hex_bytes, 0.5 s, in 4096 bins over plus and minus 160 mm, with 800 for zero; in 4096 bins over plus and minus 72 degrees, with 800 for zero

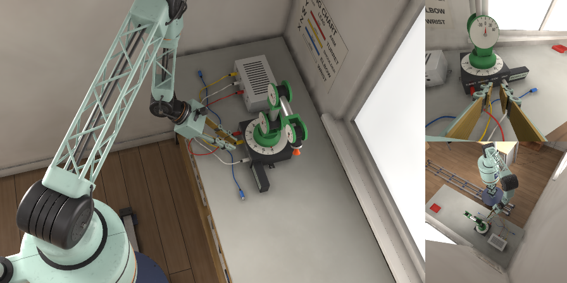R 147 1623 871, 77 63 -14, -17 0 -98, 23. Base. Camera 1718, 4 88 47, 100 -5 0

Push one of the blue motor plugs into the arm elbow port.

87D9CB8BF645817955DEC800800800
